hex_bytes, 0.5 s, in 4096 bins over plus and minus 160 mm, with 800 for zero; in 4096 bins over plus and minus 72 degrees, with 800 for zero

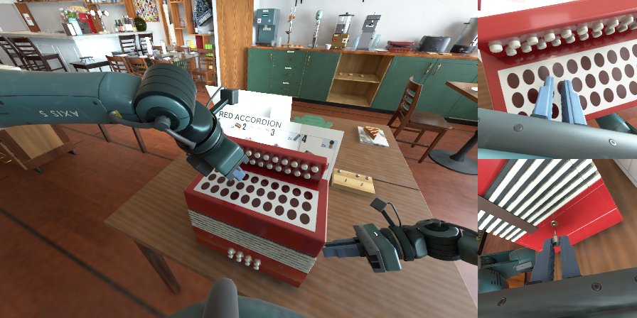R 215 438 203, -89 43 10, 33 49 81, 10. L -7 255 280, 37 87 34, 66 1 -75, 12. Base. Head -4 38. Camera 521, 0 62 79, 100 0 0

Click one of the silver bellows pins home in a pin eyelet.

8437FF878800800800FF3800800800800800800E30800800800800800
